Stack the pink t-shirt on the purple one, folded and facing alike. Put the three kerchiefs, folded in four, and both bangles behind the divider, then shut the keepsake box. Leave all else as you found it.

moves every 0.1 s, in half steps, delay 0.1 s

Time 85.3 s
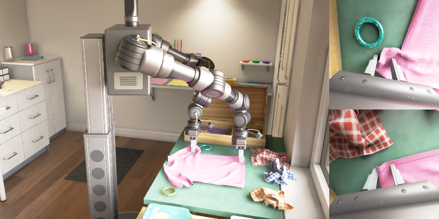C518 R595687616505600495474496403036e551583589 L539687646500600499474499403036e554587698

R500504496 L498504496502500500500
R498504496500500500497 L498504496502500500497
R499504494
R501504494502500500497 L500504498500500500497
L498504496
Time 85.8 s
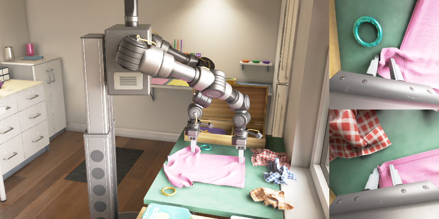C518 R595687615505600495474496403028e552583587 L539687645500600500474500403027e554587697

R500504496500500500497 L498504496502500500497
R498504496
R500504496500500500497 L500504498500500500497
hold
R500504500500500500497 L500504500500500500497
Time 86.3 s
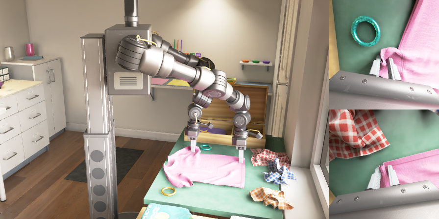C518 R595687614504600495474496403022e553582586 L539687645500600500474500403020e554587696

hold
R500504500502500500497 L500504502502500500497
hold
R500504500500500500497 L500504502502498500497
hold
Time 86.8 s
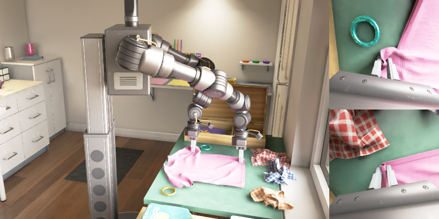C518 R595687614504600495474496403014e553582585 L539687644500600500474500403013e554588696

R500506502500500500497 L500504502500500500497
hold
R500504500502500500497 L500504504500500500497
hold
R502506500500500500497 L500504502502500502497
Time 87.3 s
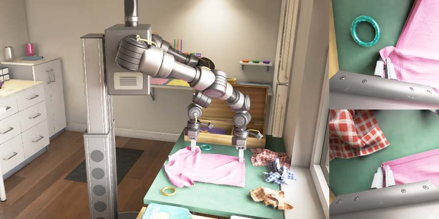C518 R595687614504600495475496403009e553582586 L539687644501600499475499403006e554588696

hold
hold
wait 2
L500504502500500500507
R500504500500502498497 L500504502500500500504
L500502502
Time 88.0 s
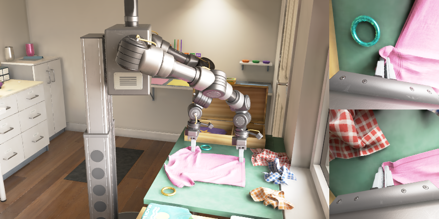C518 R595687614504600495474496403005e553582586 L539687644500600499474499403004e554588696

R500504500502500500500 L500498500
R500500498504500500504 L498490498
R500494498506500499500 L499480494
R500488496508500497500 L497468490
R501482494510500497500 L495462487
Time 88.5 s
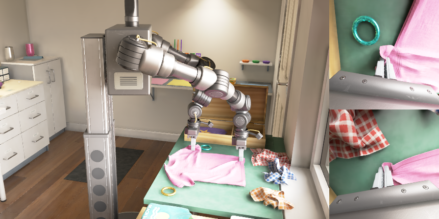C518 R595686614505600498474500403004e555580580 L538683644500600500475500403004e555585695

R499482492515500496500 L494464481e513474477
R499484494517500496500 L493468477
R499488492519498496500 L491474471
R499492492519498496500 L490478465
R497494490521500494500 L490482463
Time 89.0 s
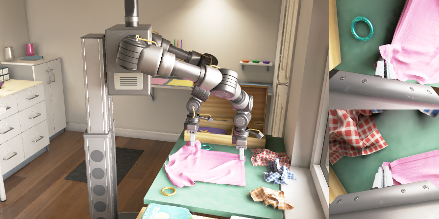C518 R595683612509599512475514404004e559577563 L536676637500600500474500403004e558581688

R497494490521500494500 L489480460
R497494488521500494500 L488482462
R497494490521500494500 L488482462e504480452
R497494490521500494500 L488486462e504470446
R497496490521498494500e485516438 L488488462e502474446
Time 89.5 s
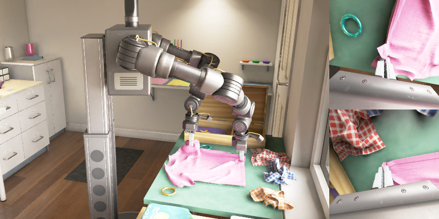C518 R594681610513595527476530408004e559578549 L534672628500600500475500403004e558579680

R497498490521498494500 L489496460
R497502488521500496500 L488504462
R497502488521500496500 L490512463
R497502488519500494500 L490516463
R495504487519498494500 L489518460
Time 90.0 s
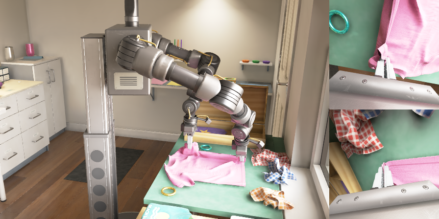C518 R594681607517588544478547414004e555582535 L531672619500600500475500403004e557576668

R495504487521498494500 L488518462
R495506489521500496500 L488520464
R495506491519500496500 L490524467e481526472
R497506492519500494500 L492528469e479530473
R497506490519500494500 L491530473e479528475
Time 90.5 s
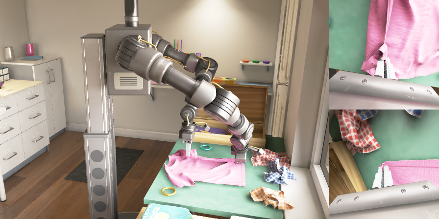C518 R592682604520579558481561423004e550587525 L529678609500600500474500403004e553581659

R497508490517500496500 L495528477e482522478
R499506492515500496500 L494524479
R498506496 L498516486
R500502498504500498500 L497508494
R500500500
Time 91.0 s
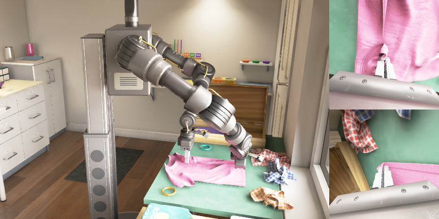C518 R592684602522571567483570431004e545592520 L527683604500600500474500403004e549587654

hold
hold
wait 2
R500500500500500500512 L500500500500500500514
hold
hold
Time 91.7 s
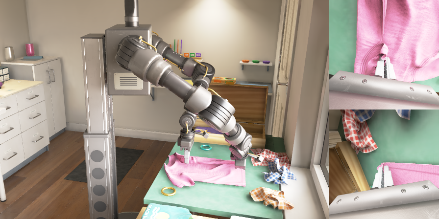C518 R592684602522571567483570431004e545592520 L527684604500600500474500403009e549587654

hold
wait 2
R498498498502498500500 L500498498
hold
R498498496 L500496498
R498494496 L500494498
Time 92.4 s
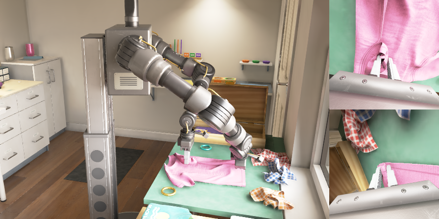C518 R592683601522570568484571431016e545592519 L527683604500600500474500403018e549587654

R497490492 L500488498500500498500
R496482485 L498480498
R494476479 L498472496
R495468475 L500466498
R493466475498498502500 L502464502
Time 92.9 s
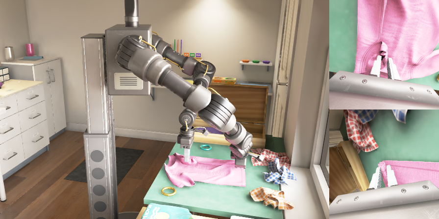C518 R591680598522570568484571431016e544590515 L527679603501600500475500403018e549584653

R486466480494498501500 L509462511500498500500
R480466486490496503500 L517464524502496500500
R473464491481494504500 L529464542500494500500
R466462496475492505500 L538462557500492502500e534448552
R462464500471490507500 L544462568500490500500e535442561
